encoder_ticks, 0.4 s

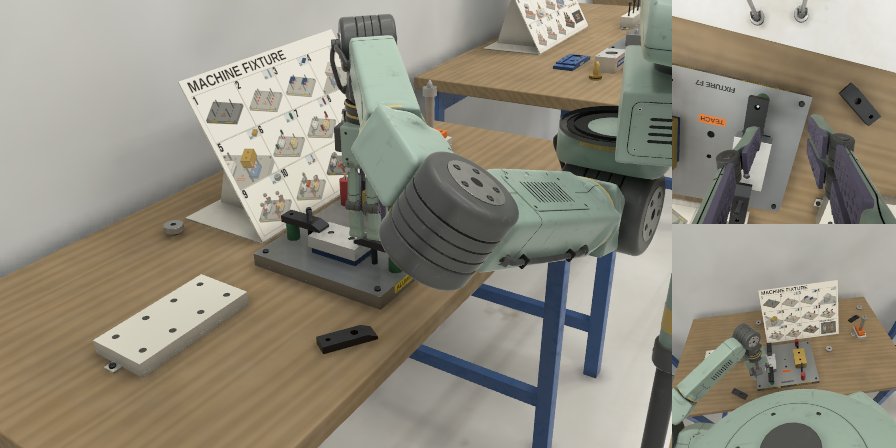R joints -72 106 61 131 59 100 118, 532 7 124, 0 0 -100, 6 100 0, 48. Torso joints 607. Base. Camera 241 872 581, 33 -83 -45, -94 -35 -6
1228,3255,2744,3539,2717,3181,3389,48,607,0,0,2048

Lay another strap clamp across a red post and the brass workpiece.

1055,3233,2811,3540,2779,3150,3239,48,607,0,0,2048
